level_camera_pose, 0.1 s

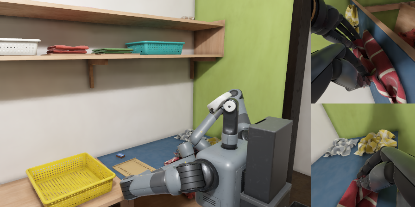R 237 589 1362, -51 59 63, 78 0 63, 0, tips 16 39 124, 24 53 125, 6 52 127, -13 48 121. L 137 592 1287, -52 54 66, -78 1 -63, 0, tips 15 -33 125, 23 -47 124, 6 -48 125, -13 -48 121. Base. Camera 663, 0 20 98, 100 2 0
R559647590449559563578500563000t500500500i500500500m500500500r500500500 L534648572448554566422501437000t500500500i500500500m500500500r500500500 B500500500

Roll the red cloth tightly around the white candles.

R559647590449559563578500563012t501492499i501511500m500513499r498516501 L534648572448554566422501437011t502503498i502484502m500486500r498484501
